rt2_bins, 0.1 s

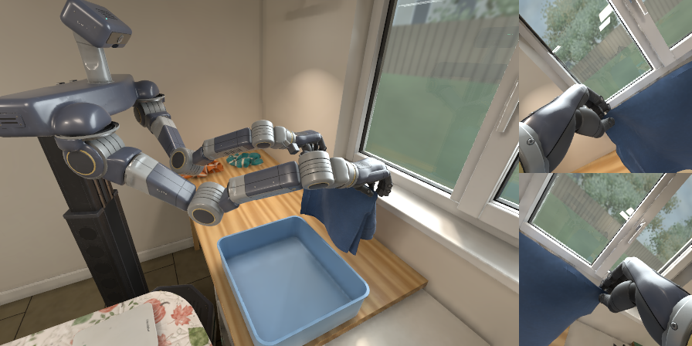R 785 -266 1208, 53 20 -82, 77 28 57, 1, tips 11 33 124, 21 49 125, 1 50 127, -13 47 122, -28 49 110. L 708 -53 1208, 53 19 -82, -78 -28 -57, 1, tips 18 -37 124, 23 -54 126, 4 -51 126, -13 -47 121, -27 -49 109. Base. Camera 438 -789 1542, 7 88 -46, 100 -8 0

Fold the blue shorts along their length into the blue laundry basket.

0 138 130 126 130 122 129 255 128 128 128 128 128 128 128 128 128 128 128 128 128 128 128 138 130 126 130 122 128 254 128 128 128 128 128 128 128 128 128 128 128 128 128 128 128 128 128 128
